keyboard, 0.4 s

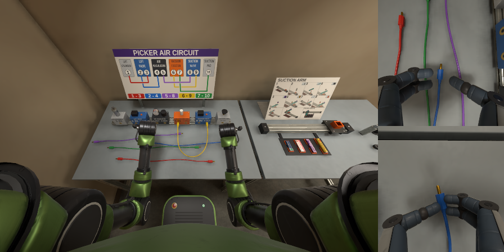R 273 745 396, 39 92 -4, 7 -7 -100, 6, tips 0 -9 127, 12 13 131, -12 14 130. L -281 713 390, -40 92 -3, 8 7 99, 27, tips 0 22 130, 12 -21 131, -12 -21 130. Base. Head 0 56. Camera 773, 0 83 56, 100 0 0

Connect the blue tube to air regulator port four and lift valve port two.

R> a1 x6 L> a1
